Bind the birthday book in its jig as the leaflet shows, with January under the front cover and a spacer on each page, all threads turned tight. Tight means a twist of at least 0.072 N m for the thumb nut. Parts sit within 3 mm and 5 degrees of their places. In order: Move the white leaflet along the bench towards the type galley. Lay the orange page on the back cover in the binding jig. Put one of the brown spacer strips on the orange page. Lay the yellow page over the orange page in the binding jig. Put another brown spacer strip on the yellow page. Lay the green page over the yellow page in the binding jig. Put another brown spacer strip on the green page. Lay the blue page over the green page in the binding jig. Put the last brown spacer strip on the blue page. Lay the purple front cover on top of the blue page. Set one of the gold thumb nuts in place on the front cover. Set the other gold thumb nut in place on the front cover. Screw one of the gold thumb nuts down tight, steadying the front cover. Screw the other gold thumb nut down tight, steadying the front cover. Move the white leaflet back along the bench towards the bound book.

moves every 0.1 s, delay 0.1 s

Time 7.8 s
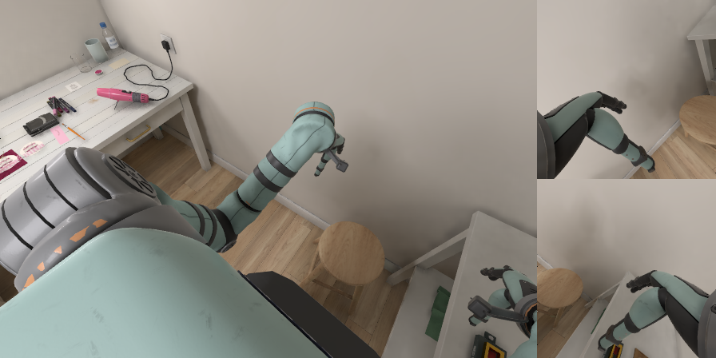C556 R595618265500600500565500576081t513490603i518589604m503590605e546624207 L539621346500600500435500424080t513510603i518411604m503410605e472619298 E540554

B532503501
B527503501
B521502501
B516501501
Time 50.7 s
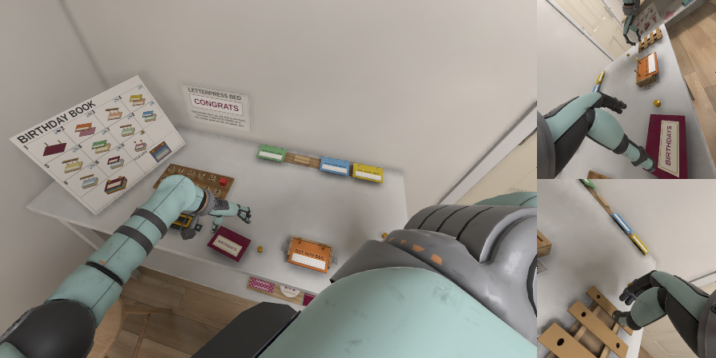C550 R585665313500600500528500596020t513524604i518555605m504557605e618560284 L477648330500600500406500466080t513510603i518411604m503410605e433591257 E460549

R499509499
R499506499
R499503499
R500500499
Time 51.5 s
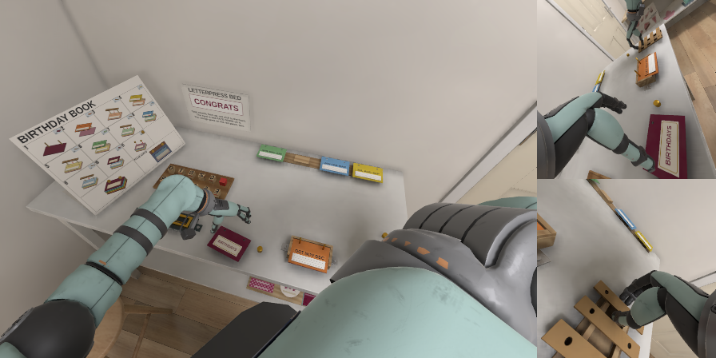C550 R585669313500600500528500596018t513525605i518555605m504555605e618564283 L477648330500600500406500466080t513510603i518411604m503410605e433591257 E460549

Ri500496500m500495500
Rt500504499i500499500m500499500
Rt500507498i500498499m500499499
hold
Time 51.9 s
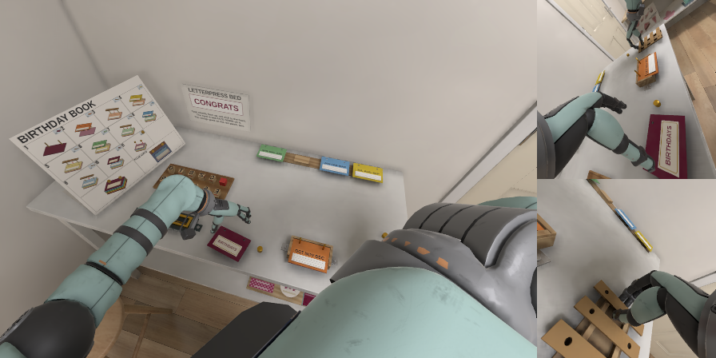C550 R585669313500600500528500596015t513526605i518554605m504554606e618564283 L477648330500600500406500466080t513510603i518411604m503410605e433591257 E460549

R500496499t500508498i500496499m500497499
R500493499m500496499
R499488499e499490508
R499484499e500485508
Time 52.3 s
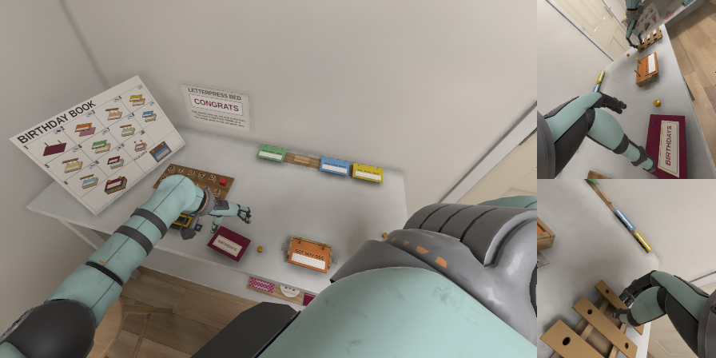C550 R584667313500600500528500596014t513527605i518554605m504554606e618561284 L477649330500600500406500466080t513510603i518411604m503410605e433591257 E460549

R500482499e500484506
R499482499
R499488499
hold
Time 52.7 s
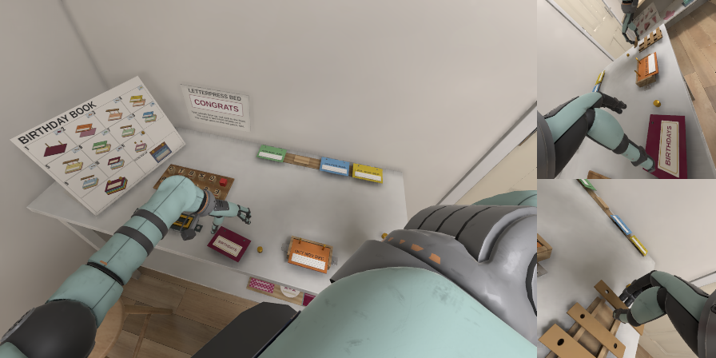C550 R584661313500600500528500596014t513527605i518554605m504554606e618556286 L477649330500600500406500466080t513510603i518411604m503410605e433591257 E460549

hold
hold
hold
R498488500
R493479501501500500500
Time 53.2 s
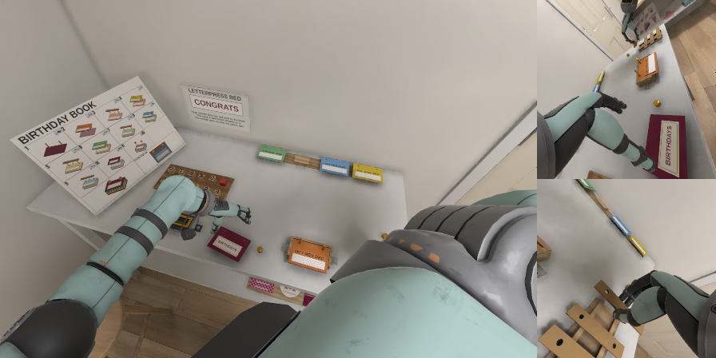C550 R584659313500600500528500596014t513527605i518554605m504554606e618553287 L477649331500600500406500466080t513510603i518411604m503410605e433591257 E460549

R476480509e497495511
R459485517e495514512
R450491522501499500500e494532508
R445496523e491547506
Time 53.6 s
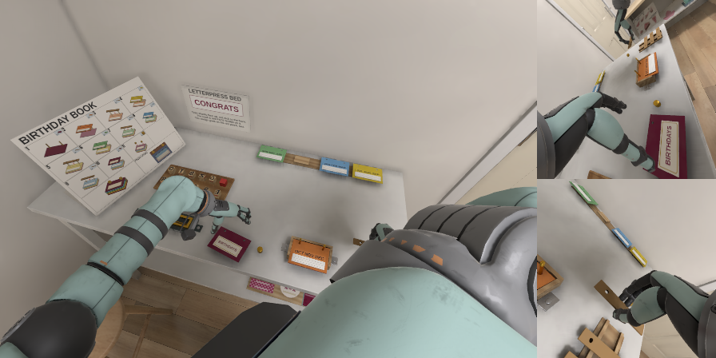C550 R569653320500600501527499596014t513527605i518554605m504554606e616558291 L477649331500600500406500466080t513510603i518411604m503410605e433591257 E460549

R442498521e485556507
R442499517e479560507
R444498505500499500500e475559503
R451499493500498500500
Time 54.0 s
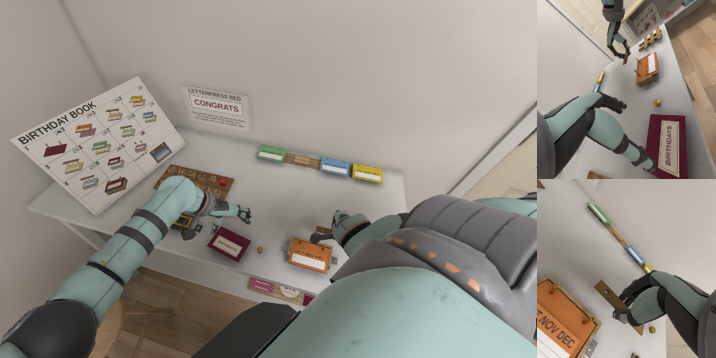C550 R544653327501600501527499596014t513527605i518554605m504554606e607585293 L477649330500600500406500466080t513510603i518411604m503410605e433591257 E460549

R467504488
R483509489
R494506493
R499501497
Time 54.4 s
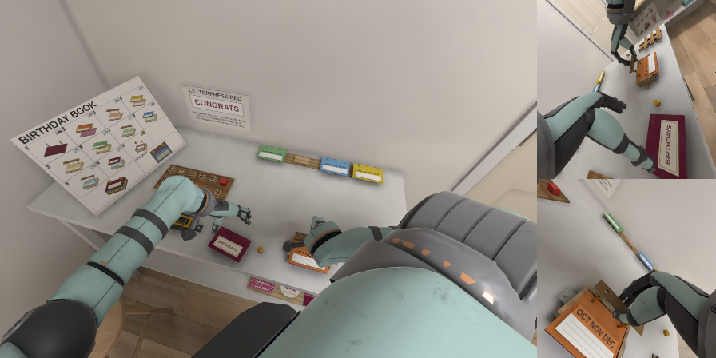C550 R534656323501600501525499597014t513527605i518554605m504554606e601597290 L477649331500600500406500466080t513510603i518411604m503410605e434591257 E460549

R500499499
hold
hold
R500500499
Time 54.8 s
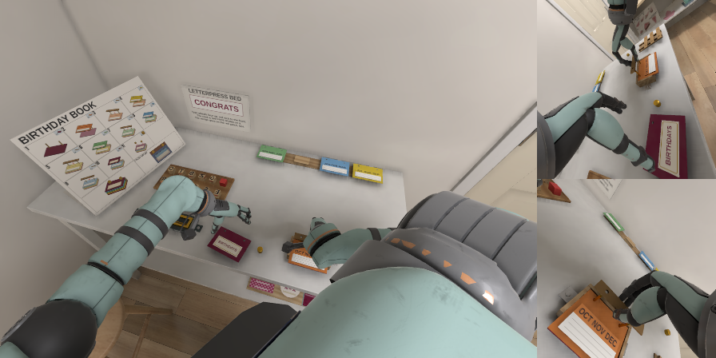C550 R534656323500600501525499597014t513527605i518554605m504554606e601597290 L477649331500600500406500466080t513510603i518411604m503410605e434591257 E460549

R500501499500501499500
R500502499
R500503499
R500503499
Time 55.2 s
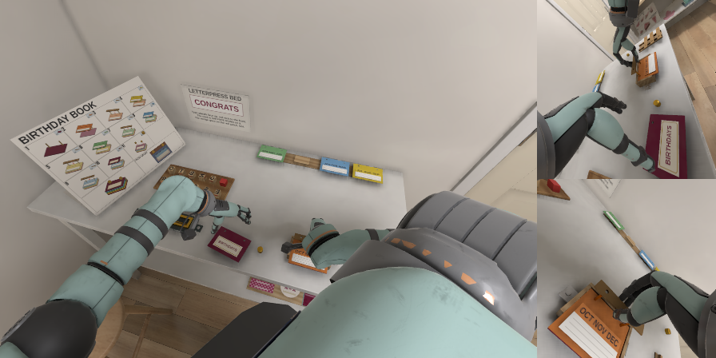C550 R534658323501600501526499596014t513527605i518554605m504554606e600598290 L477649331500600500406500466080t513510603i518411604m503410605e434591257 E460549

R500502499
hold
R500499498
hold
hold
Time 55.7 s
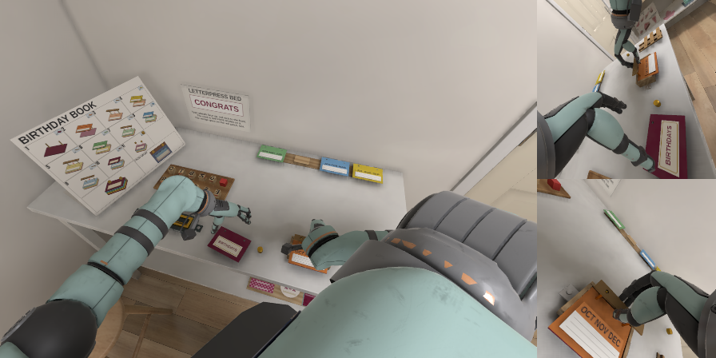C550 R534659323501600501526499597014t513527605i518554605m504554606e600598290 L477649331500600500406500466080t513510603i518411604m503410605e434591257 E460549

R500503499
R500507499e499500504
R500508499e498500504
R500507500
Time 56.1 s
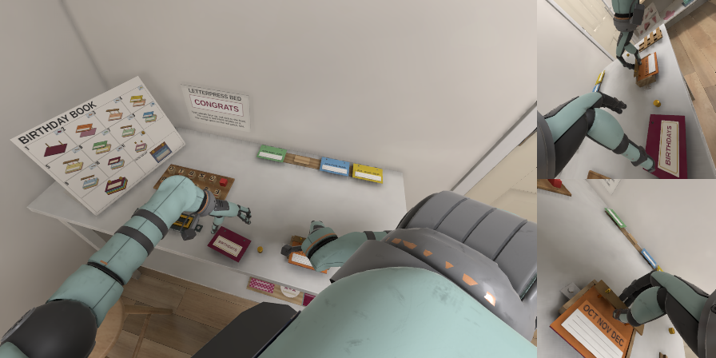C550 R534662323501600501526498597014t513527605i518554605m504554606e599598290 L477649331500600500406500466080t513510603i518411604m503410605e434591257 E460549

R500506499t501507499i499495499
R500504499t501505499i499497499m500497499
R500501499t500502500i500499500m500499500
Rt500500499i501501500m500501500
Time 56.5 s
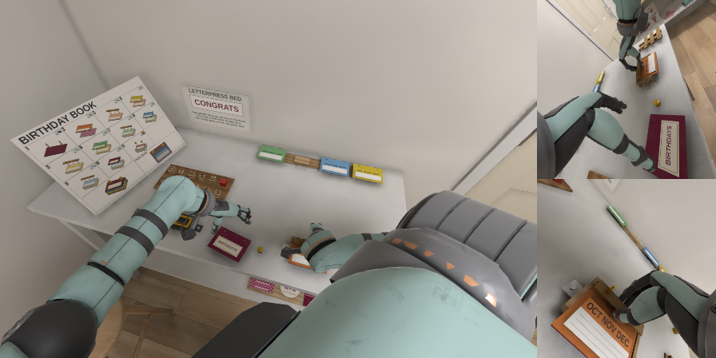C550 R534664324501600501526499597015t513526605i517554605m504553606e599599290 L477649331500600500406500466080t513510603i518411604m503410605e434591257 E460549

Rt500499500i501502500m500502500
Rt500498500i500502500m500503500
R500499499t500498500i500503500m500503500
Rt500498500
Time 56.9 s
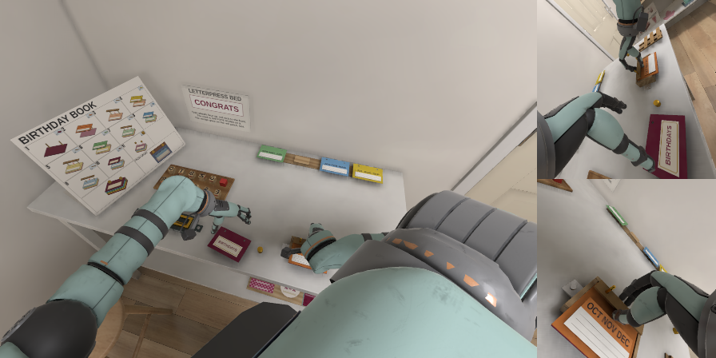C550 R535664324501600501526499597019t513524605i518556605m504556606e599599290 L477649331500600500406500466080t513510603i518411604m503410605e434591257 E460549

Rt500497500i500501500m500501500
Ri500499500m500499500
hold
R499497499
R499488499
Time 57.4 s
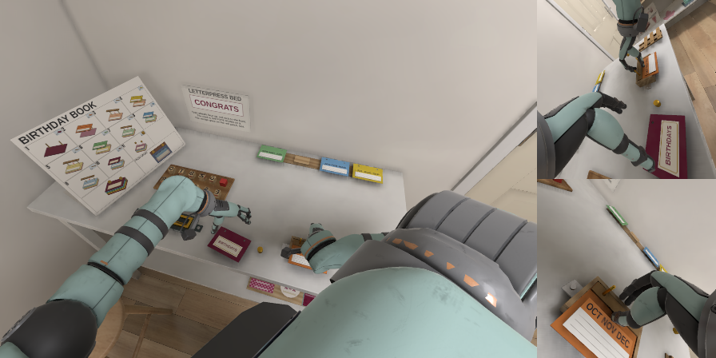C550 R535664324501600501526499597022t513522605i518557605m504557606e599599290 L477649331500600500406500466080t513510603i518411604m503410605e434591257 E460549

R501479500t500500499
R509474508e511482508
R518473520e516469516
R528482533500500501500e518456522
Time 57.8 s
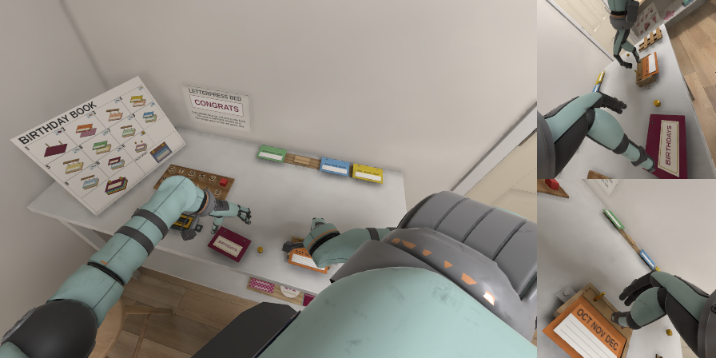C550 R537656327501600501526499597022t513522604i518556605m504556606e603591294 L477649331500600500406500466080t513510603i518411604m503410605e434591257 E460549

R536493541499500501500t500498500i500503500m500503499e516448524
R539498545t500492500i500508500m500508499e511449522
R539498546500501500500t500487500i500514500m500514500
R539497545t500483500i500517500m500517500
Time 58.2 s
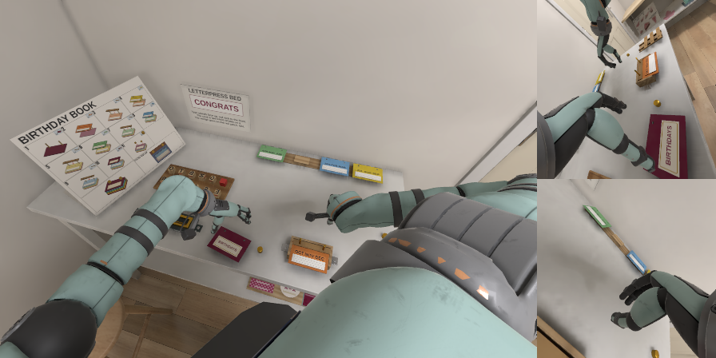C550 R553653345500600500526500597030t513518604i518561606m504560605e608570302 L477649330500600500406500466080t513510603i518411604m503410605e433591257 E460549

R539497545t500481500i500518500m500518500
R539498545t500481500i500518500m500519500
R539498545t500484499m500516500e495483512
R539498545i500509499
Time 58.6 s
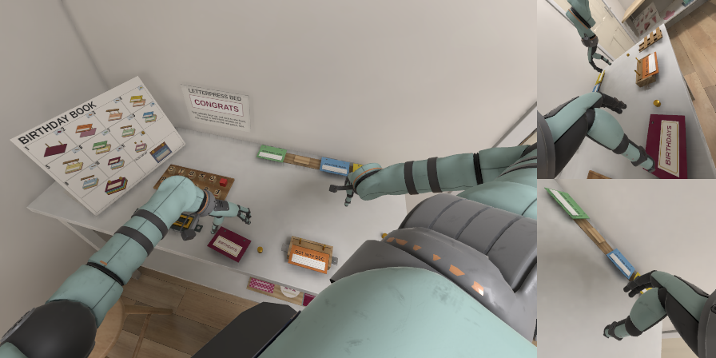C550 R571653366500600499527501596074t513496605i518583606m504582606e608559308 L477649330500600500406500466080t513510603i518411604m503410605e433591257 E460549

R539498546501501500500
R539498545
R538499543
R533506538
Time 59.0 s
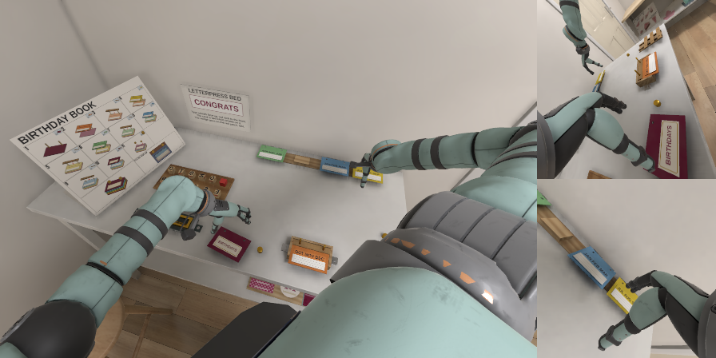C550 R588653386500600500527500596081t513490603i518587605m504589605e603560313 L477649330500600500406500466080t513510603i518411604m503410605e433591257 E460549

R527514531
R516518519
R505518507
R500512499
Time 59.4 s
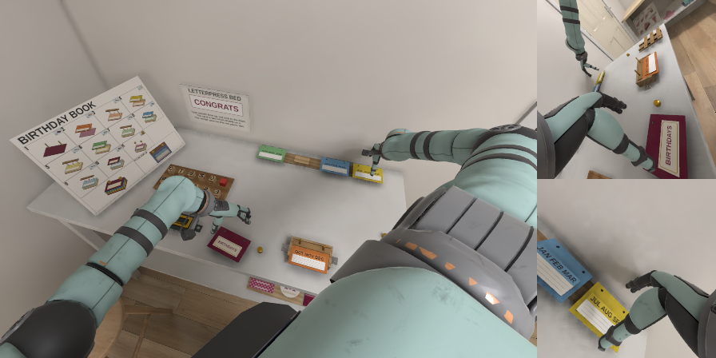C551 R599659398500600500527500596081t513490603i518587605m504590605e597570317 L477649330500600500406500466080t513510603i518411604m503410605e433591256 E460549

hold
hold
hold
hold
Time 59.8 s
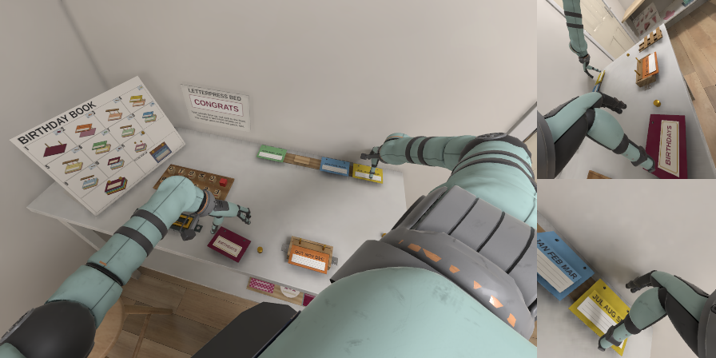C550 R599661398500600500527500596081t513490603i518587605m504590605e597572318 L477649330500600500406500466080t513510603i518411604m503410605e433591256 E460549

hold
R499505498
R499511498
R499512498
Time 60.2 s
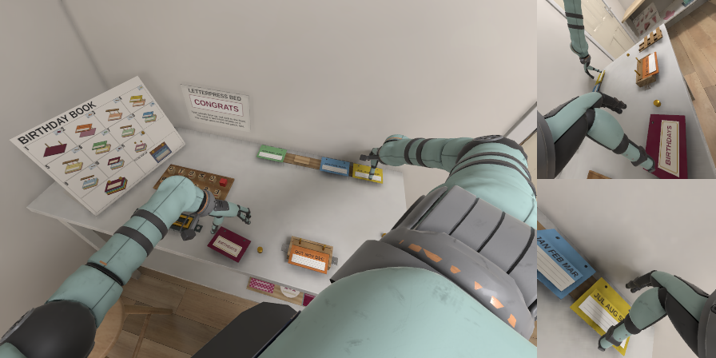C550 R598665398500600500527500596081t513490603i518587605m504590605e596574318 L477649330500600500406500466080t513510603i518411604m503410605e433591256 E460549

R499511498
R499510498
R499507498
hold
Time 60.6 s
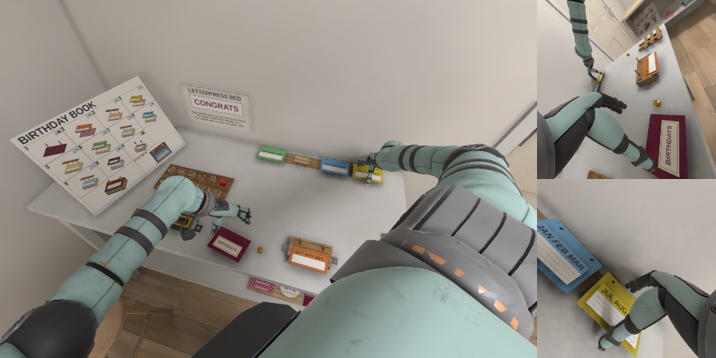C551 R598670398500600500527500596081t513490603i518587605m504590605e593579318 L477649330500600500406500466080t513510603i518411604m503410605e433591256 E460549

hold
R500498498 L500498498
Rt500507501i499498500m500497500
Rt500509501i499492500m500492500
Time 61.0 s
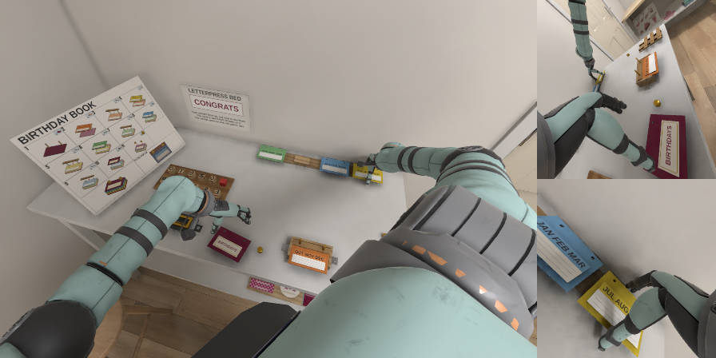C550 R599670398500600500527500596081t513491604i518586605m504589605e593579318 L477649330500600500406500466080t513510603i518411604m503410605e433591256 E460549

Ri500490500m500488500
Rt500506500m500490500
Rt500504501i500504500m500502500
Rt500505501i500504501
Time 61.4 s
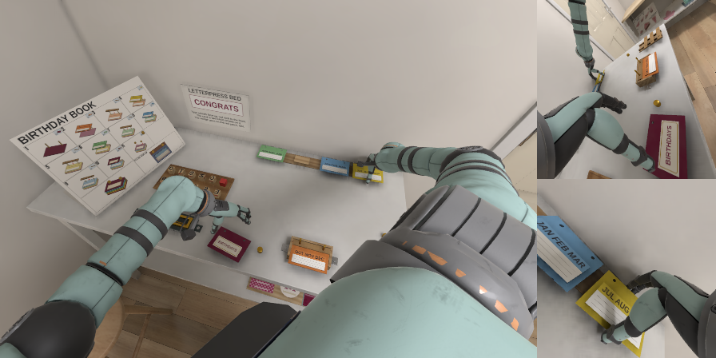C551 R599670398500600500527500596071t513497604i518581605m504580605e593579318 L477649330500600500406500466080t513510603i518411604m503410605e433591256 E460549

R499497498t500507501i499501501m500502500
R499495498i500493501m500498500
R499492498m500496500
R499487497t501505500i500494500
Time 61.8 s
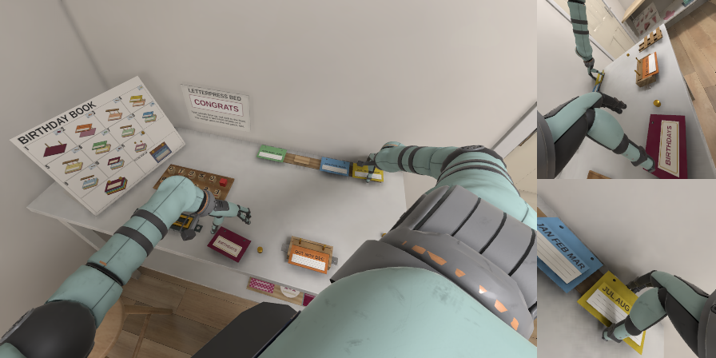C551 R598669398500600500527500596071t512499605i518583606m504582605e594578318 L477649330500600500406500466080t513510603i518411604m503410605e433591256 E460549

R500483497i500497500
R500481498m500499500
R500481498
R499487498
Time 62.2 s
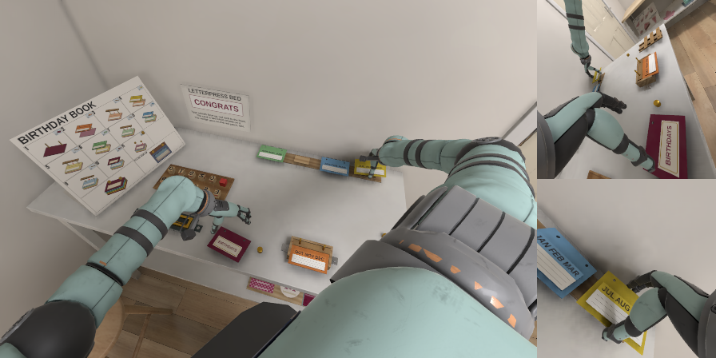C550 R599662398500600500527500596071t513499604i518583605m504581605e597572317 L477649330500600500406500466080t513510603i518411604m503410605e433591256 E460549

hold
Rt500505501i499496501
hold
R499496498
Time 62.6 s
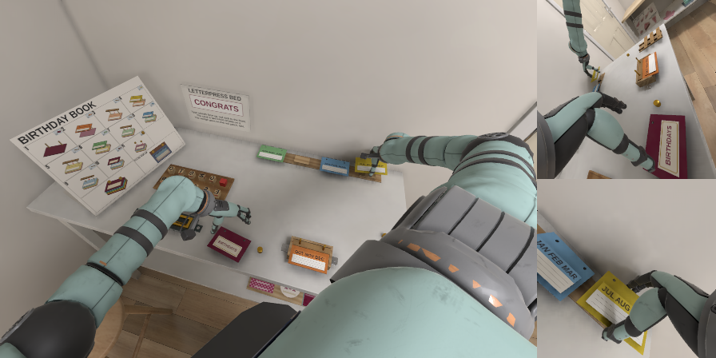C551 R598661398500600500527500596071t513499604i518583605m504581605e597571317 L477649330500600500406500466080t513510603i518411604m503410605e433591256 E460549

R499488496500500502500
R497481492500500504500
R487481480500500505500
R475484465500500506500
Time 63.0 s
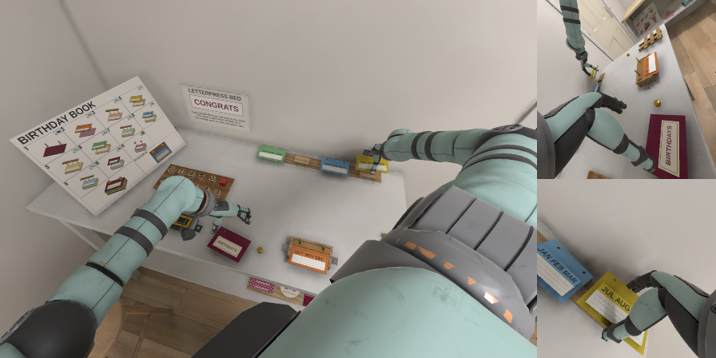C551 R596655394495600500528501596071t513499605i517583605m504581605e601564315 L477649330500600500406500466080t513510603i518411604m503410605e433591256 E460549

R467490455500500506500
R463496451500500505500
R462499450500500505500
R462499451499500504500e511502482
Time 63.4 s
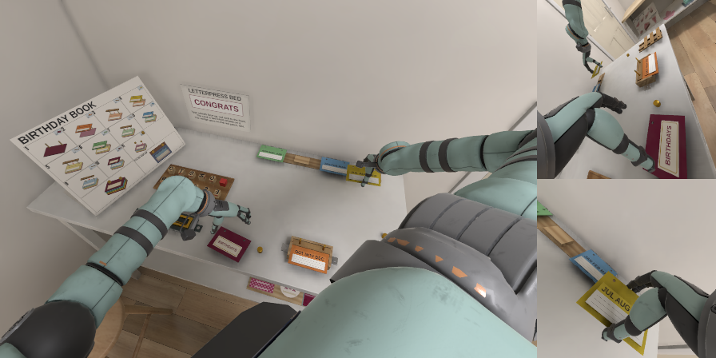C550 R580653375488599501528503596071t513499605i517583605m504581605e609559306 L477649330500600500406500466080t513510603i518411604m503410605e433591257 E460549

R463499451e510505482
R462499450500500501500e508513482
R462499450
R463498451
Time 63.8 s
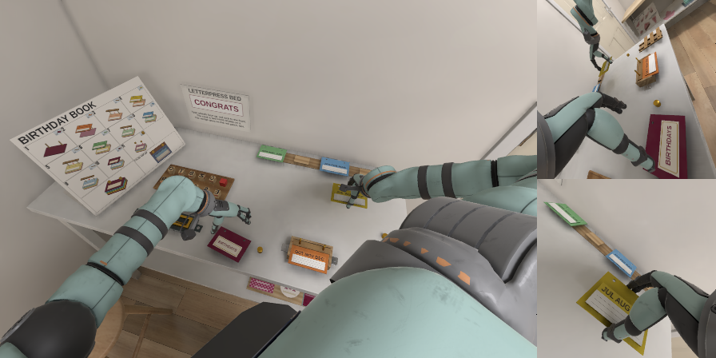C550 R565653357486599501528503596071t513499605i517583605m504581605e612562300 L477649330500600500406500466080t513510603i518411604m503410605e433591257 E460549

R463499451
R462499452e497533483
R462499452e493536482
R463499452499501500500e491541477
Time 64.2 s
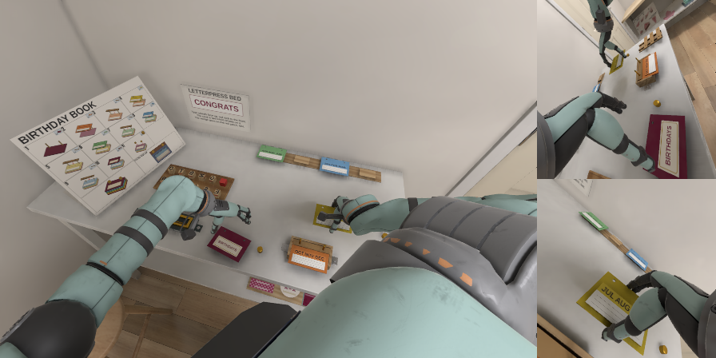C550 R547653333486599501528503596071t513499605i517583605m504581605e611579289 L477649330500600500406500466080t513510603i518411604m503410605e433591257 E460549

R465501454t499505500i500495501e486543475
R469504459e484539476
R479508473
R490512486
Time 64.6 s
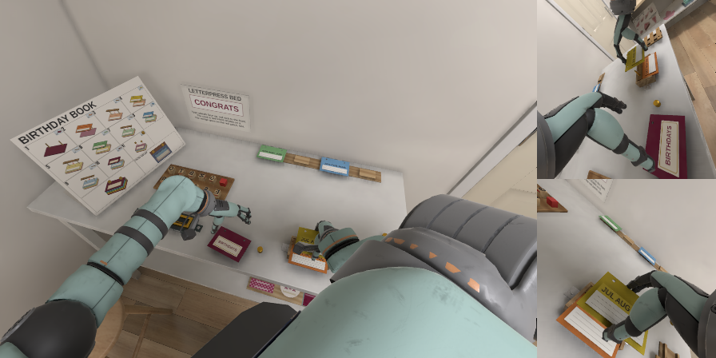C550 R534655317486599501529503596071t512499604i517583605m504581605e605596279 L477649331500600500406500466080t513510603i518411604m503410605e434591257 E460549

R497509494
hold
hold
hold
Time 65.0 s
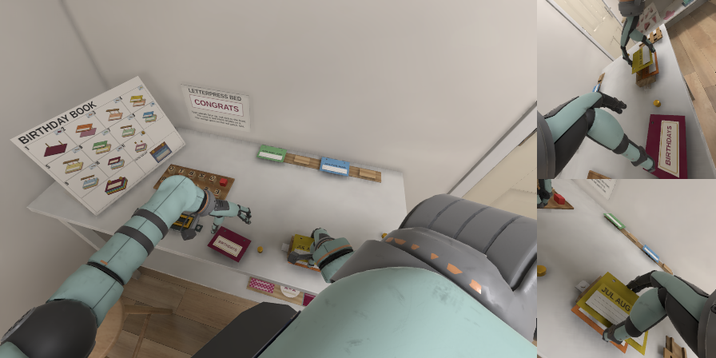C550 R533658316486599500529504596071t512499604i517583605m504581605e604598278 L477649331500600500406500466080t513510603i518411604m503410605e433591257 E460549

R499498499500500501500
R500500499501500502500
R500501500501501503500
R500502500
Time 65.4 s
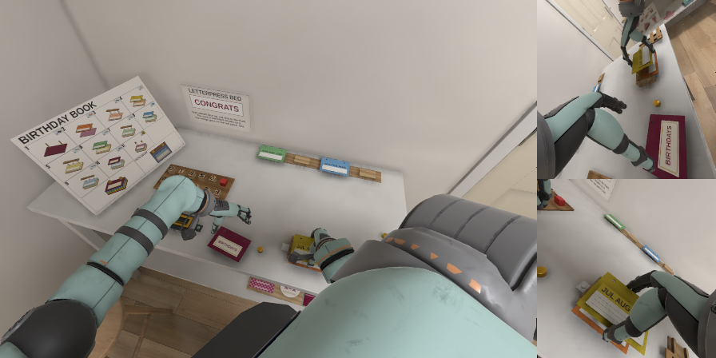C550 R533658316483599501529504596071t512499604i517583605m504581605e604597278 L477649331500600500406500466080t513510603i518411604m503410605e434591257 E460549

R500503500
R500503499
R500502498t501505501i500496501
R500501498
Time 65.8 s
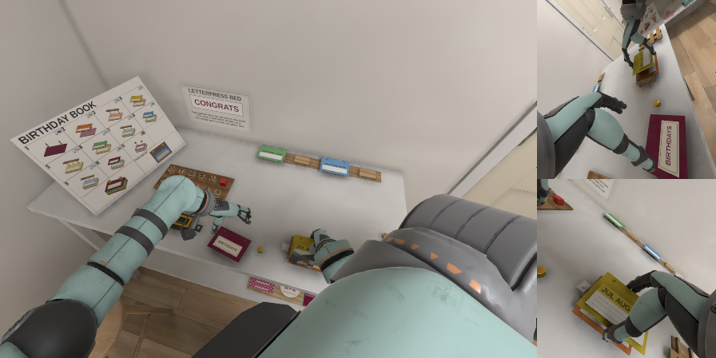C550 R533660316483599501529504596071t512499604i517583605m504581605e604597278 L477649331500600500406500466080t513510603i518411604m503410605e433591257 E460549

hold
hold
R500502499
R500506499
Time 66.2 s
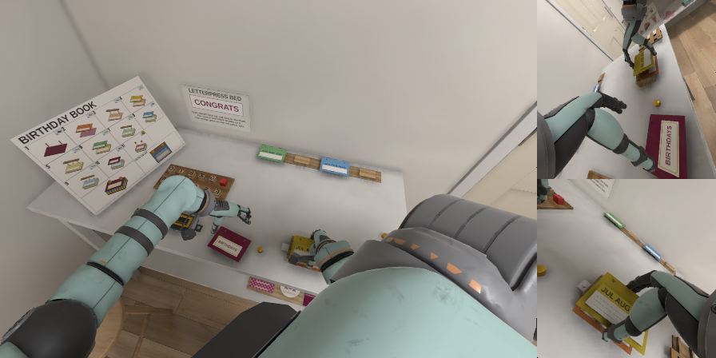C550 R533661316483599501529504596071t512499604i518583606m504581605e604597278 L477649331500600500406500466080t513510603i518411604m503410605e433591257 E460549

R499506499
R499505499t501504500i500497500
Rt500501500i500499500
R500499499t500499500i500501500m500501500
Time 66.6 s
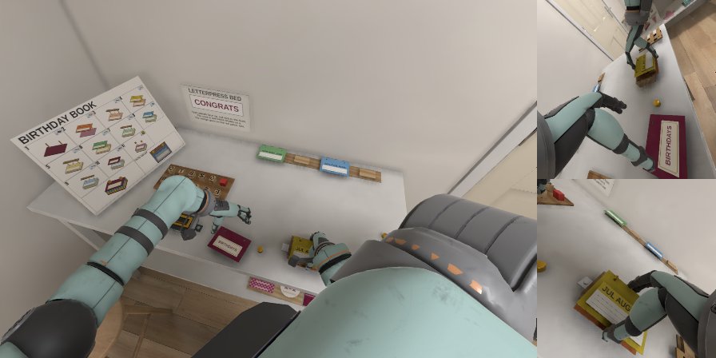C550 R533664316483599501529504596071t513499604i518583605m504581605e603598277 L477649331500600500406500466080t513510603i518411604m503410605e434591257 E460549

Rt500498500i500502500m500502500
Rt500498500i500502500m500503500
Rt500497500i500502500m500504500
Rt500493499i500503499m500506500
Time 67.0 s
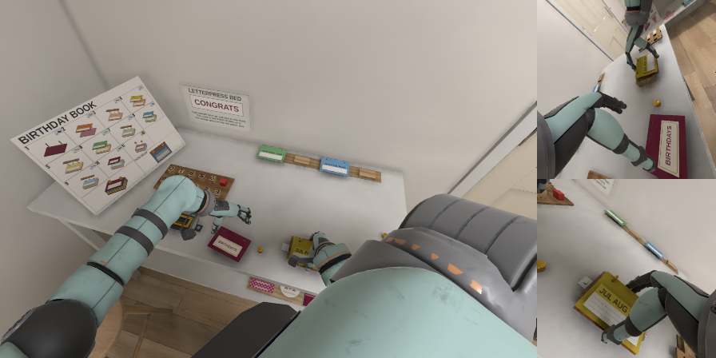C550 R533664316483599501529504596076t512496604i518586605m504583605e603598278 L477649331500600500406500466080t513510603i518411604m503410605e434591257 E460549

Rt500493499i500503499m500506500
hold
hold
hold
hold
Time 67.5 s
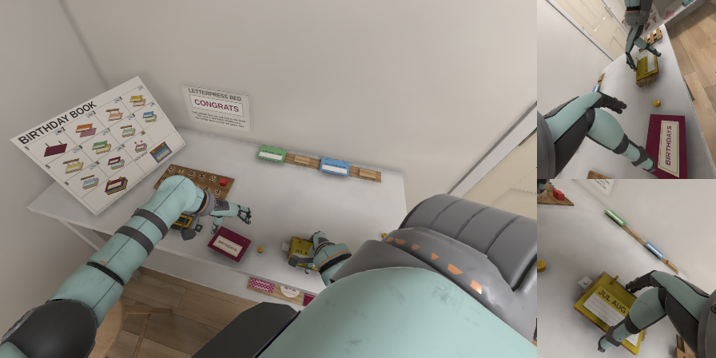C550 R533664316483599501529504596081t512489603i518586605m504589606e603598278 L477649331500600500406500466080t513510603i518411604m503410605e434591257 E460549

R500497499
R500489499e503495503
R502480498e506491503
R512475493
R525475487
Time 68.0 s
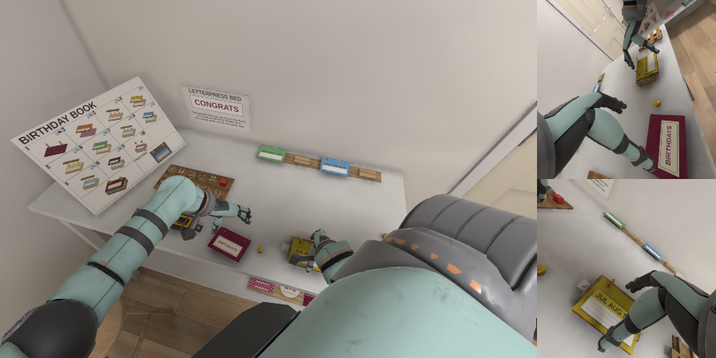C550 R534658316483598501529504595081t512489603i518586605m504589606e607594277 L477649331500600500406500466080t513510603i518411604m503410605e434591257 E460549

R538484481500500498500e527455493
R548494476500500496500t500503501i500499500m500498500e526448493
R553498475500500495500t500508501i500493500m500492500e521446493
R554499476500500494500t500512501i500490500m500489500e516448495
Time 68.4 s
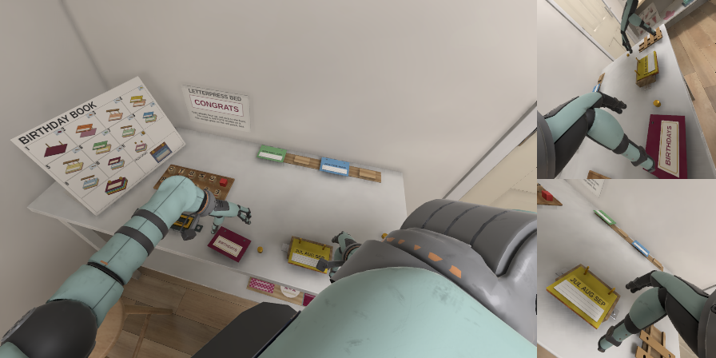C550 R552653307486599501529504596081t512490603i518584606m504588605e617572274 L477649331500600500406500466080t513510603i518411604m503410605e433591257 E460549

R554499481500500494500t500512501m500489500e511450500
R553501489500499494500t500512500i500492499m500489500e506457505
R544508503500499494500t500512500i500490500m500488500e501475511
R532515514500499494500t500511500i500489500m500488500
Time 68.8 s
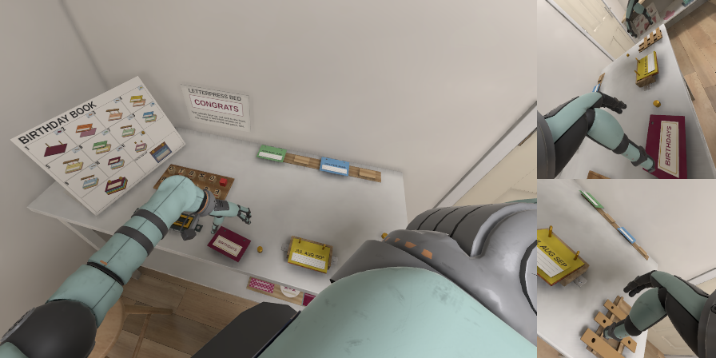C550 R576654301494600500528502596057t512504605i517573605m504575606e620554277 L477649331500600500406500466080t513510603i518411604m503410605e433591257 E460549

R517518512500500496500t500511500i500488500m500488500
R506517504500500497500t500511500i500489500m500488500
R500510500t500510500i500495500m500494500
R499502499t500503500i500495500m500495500
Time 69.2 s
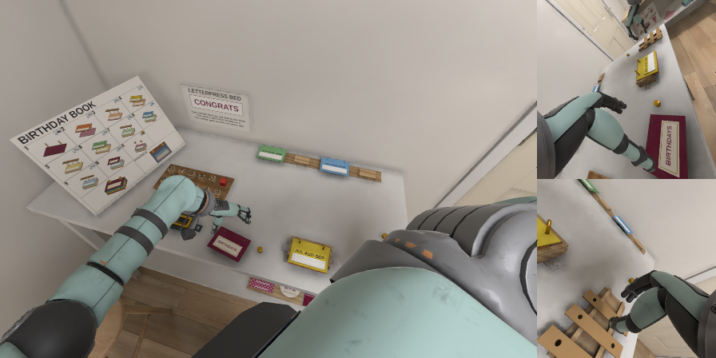C550 R582662305500600500528500596030t512517605i517560606m504560606e620559276 L477649330500600500406500466080t513510603i518411604m503410605e433591257 E460549

Rt500503500
Rt501503499i500495499m500497499
Rt500502500i500499500m500499500
hold
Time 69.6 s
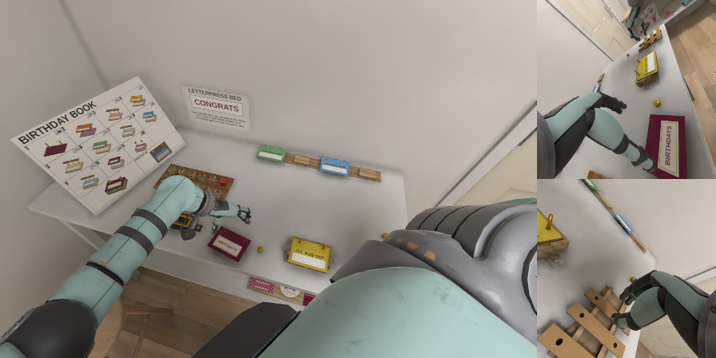C550 R582662305500600500528500596022t513522604i517555605m504557605e620559276 L477649331500600500406500466080t513510603i518411604m503410605e433591257 E460549

hold
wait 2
Re498499510
R499499500e496497522
Re494497527
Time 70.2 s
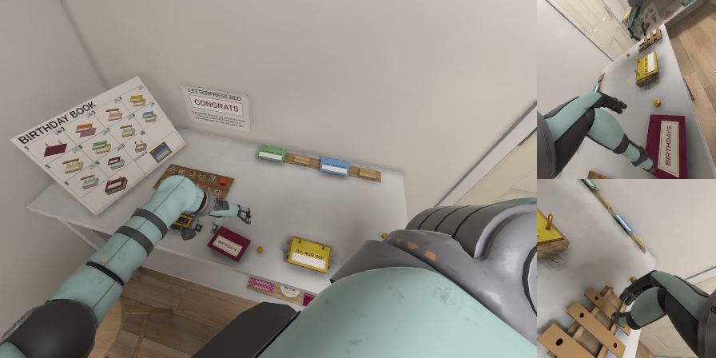C550 R582662305500600500528500596022t513522605i517556605m504557606e619558281 L477649331500600500406500466080t513510603i518411604m503410605e433591257 E460549

Re493498525
R500498499
hold
hold
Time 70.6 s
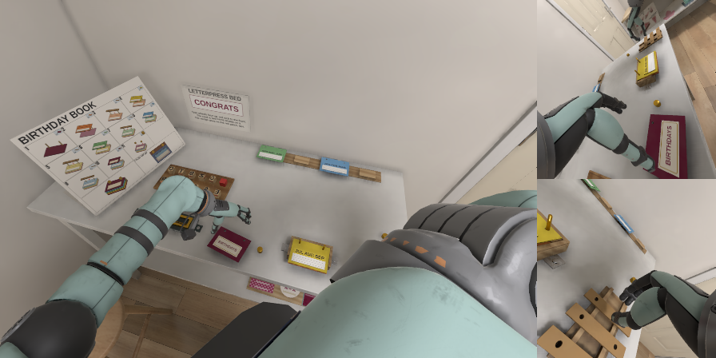C550 R582662305500600500528500596022t513522605i517556605m504557606e617558287 L477649330500600500406500466080t513510603i518411604m503410605e433591257 E460549

hold
Re498501504
hold
hold
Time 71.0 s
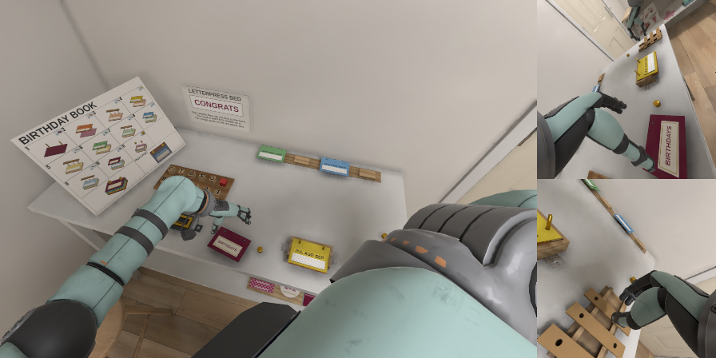C550 R582662305500600500528500596022t513522605i517556605m504557606e617558288 L477649331500600500406500466080t513510603i518411604m503410605e433591257 E460549

R499505500
R499511499
R499512499
R499512499
